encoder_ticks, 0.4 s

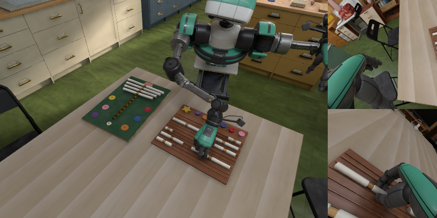R joints 87 5 -73 61 27 -79 73, 709 10 25, 8 -1 -100, 95 -30 8, 10, tips 14 35 125, 24 60 125, 6 60 126, -10 40 62, -21 39 56. L joints 116 86 -58 119 86 -99 40, 454 367 318, 0 0 -100, -98 -18 0, 96, tips 15 12 123, 21 -106 124, 4 -106 125, -13 -107 122, -28 -104 102. Torso joints 129. Base. Camera 1214 -52 760, -69 -17 -70, -26 97 2
3040,2102,1220,2746,2350,1145,2878,10,14,35,125,24,60,125,6,60,126,-10,40,62,-21,39,56,3372,3029,1386,3399,3022,926,2504,96,15,12,123,21,-106,124,4,-106,125,-13,-107,122,-28,-104,102,129,0,0,2048

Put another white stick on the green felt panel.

3059,2137,1239,2806,2373,1101,2865,0,16,52,119,22,52,123,6,52,122,-9,40,58,-21,40,54,3373,3028,1386,3399,3022,925,2505,96,15,12,123,21,-106,124,4,-106,125,-13,-107,122,-28,-104,102,129,0,0,2048
